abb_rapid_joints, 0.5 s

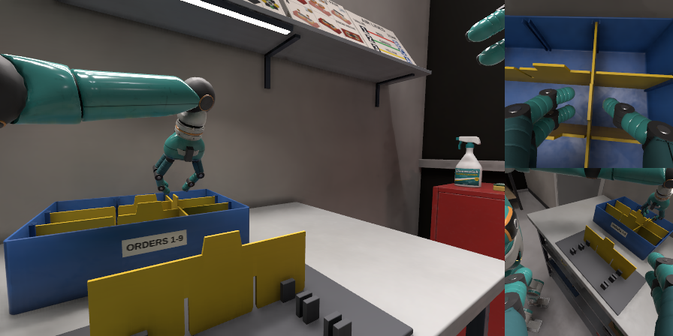R joints 56 59 -5 117 119 -82 51, 377 -111 318, -3 85 -52, 97 16 20, 126, tips 0 -75 146, 12 74 147, -12 74 147. L joints 84 50 -52 61 46 -95 161, 667 395 152, 28 45 -85, 77 -63 -8, 31, tips 0 25 145, 12 -24 146, -12 -23 146. Torso joints 470. Base. Camera 194 30 237, 94 32 -7, 33 -95 0
T_ROB_R: MoveAbsJ [56.5,58.7,-4.9,116.9,119.2,-81.7,51.3], vmax, fine, tool0;
T_ROB_R: g_MoveTo 126.1;
T_ROB_R: Set_thumb [0.0,-74.9,145.6];
T_ROB_R: Set_index [11.5,73.6,146.7];
T_ROB_R: Set_middle [-11.5,73.6,146.7];
T_ROB_L: MoveAbsJ [83.9,50.3,-51.9,60.9,46.3,-95.3,161.2], vmax, fine, tool0;
T_ROB_L: g_MoveTo 31.0;
T_ROB_L: Set_thumb [0.0,24.7,145.3];
T_ROB_L: Set_index [11.5,-23.8,146.3];
T_ROB_L: Set_middle [-11.5,-23.1,146.5];
Set_torso [470.0];
Set_base [0.0,0.0,0.0];

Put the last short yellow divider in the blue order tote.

T_ROB_R: MoveAbsJ [56.7,58.9,-4.8,117.0,119.3,-81.7,51.5], vmax, fine, tool0;
T_ROB_L: MoveAbsJ [81.3,59.6,-49.0,85.5,54.3,-99.0,156.1], vmax, fine, tool0;
T_ROB_L: g_MoveTo 33.0;
T_ROB_L: Set_thumb [0.0,25.6,145.3];
T_ROB_L: Set_index [11.5,-25.5,146.2];
T_ROB_L: Set_middle [-11.5,-24.6,146.4];
Set_torso [469.0];
Set_base [0.0,-0.2,0.0];
